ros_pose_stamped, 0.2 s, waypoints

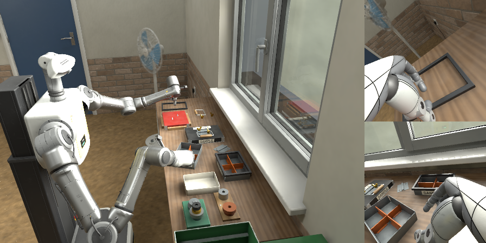R 576 -128 111, 0 71 -71, 100 0 0, 24, tips 14 22 134, 16 79 135, 7 47 80, -11 44 71. L 613 692 47, 0 3 -100, 2 -100 -3, 9, tips 17 -32 122, 18 -69 123, 7 -47 80, -11 -44 71. Base. Camera 471 -1196 837, 9 89 -44, 99 -12 -4
right_pose: {position: {x: 0.5765, y: -0.1281, z: 0.1113}, orientation: {x: -0.654, y: -0.652, z: -0.272, w: 0.272}}
right_gripper: {position: 0.0242}
right_thumb: {thumb_x: 0.0140, thumb_y: 0.0225, thumb_z: 0.1339}
right_index: {index_x: 0.0163, index_y: 0.0787, index_z: 0.1352}
right_middle: {middle_x: 0.0070, middle_y: 0.0471, middle_z: 0.0801}
right_ring: {ring_x: -0.0108, ring_y: 0.0438, ring_z: 0.0713}
left_pose: {position: {x: 0.6131, y: 0.6920, z: 0.0474}, orientation: {x: -1.000, y: -0.009, z: -0.001, w: 0.014}}
left_gripper: {position: 0.0094}
left_thumb: {thumb_x: 0.0167, thumb_y: -0.0324, thumb_z: 0.1220}
left_index: {index_x: 0.0182, index_y: -0.0688, index_z: 0.1235}
left_middle: {middle_x: 0.0069, middle_y: -0.0472, middle_z: 0.0804}
left_ring: {ring_x: -0.0106, ring_y: -0.0438, ring_z: 0.0710}
base: {forward: 0.0000, left: 0.0000, turn_left: 0.000}

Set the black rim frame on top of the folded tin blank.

right_pose: {position: {x: 0.5765, y: -0.1282, z: 0.1112}, orientation: {x: -0.654, y: -0.652, z: -0.272, w: 0.272}}
right_gripper: {position: 0.0240}
right_thumb: {thumb_x: 0.0140, thumb_y: 0.0229, thumb_z: 0.1342}
right_index: {index_x: 0.0162, index_y: 0.0784, index_z: 0.1352}
right_middle: {middle_x: 0.0070, middle_y: 0.0472, middle_z: 0.0803}
right_ring: {ring_x: -0.0108, ring_y: 0.0438, ring_z: 0.0714}
left_pose: {position: {x: 0.6125, y: 0.6914, z: 0.0357}, orientation: {x: -1.000, y: -0.011, z: 0.000, w: 0.014}}
left_thumb: {thumb_x: 0.0165, thumb_y: -0.0322, thumb_z: 0.1221}
left_index: {index_x: 0.0174, index_y: -0.0684, index_z: 0.1236}
left_middle: {middle_x: 0.0065, middle_y: -0.0473, middle_z: 0.0805}
left_ring: {ring_x: -0.0106, ring_y: -0.0440, ring_z: 0.0712}
base: {forward: 0.0000, left: 0.0002, turn_left: 0.000}
